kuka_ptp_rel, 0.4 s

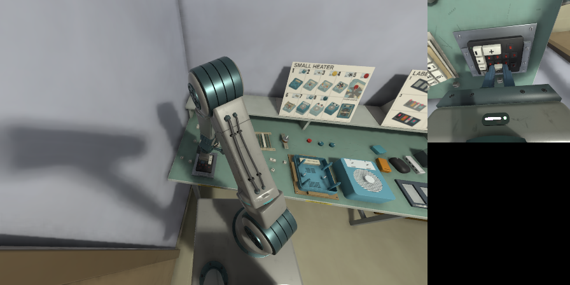R joints -38 37 -13 128 62 19 66, 410 216 54, 2 19 -98, -99 14 0, 17. Torso joints 564. Base. Camera -2 151 767, 60 1 -80, 1 -100 0

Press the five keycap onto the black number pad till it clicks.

PTP_REL {A1 0.90, A2 1.22, A3 1.02, A4 -0.26, A5 2.77, A6 -0.69, A7 -2.91}
GRIP(13.2)
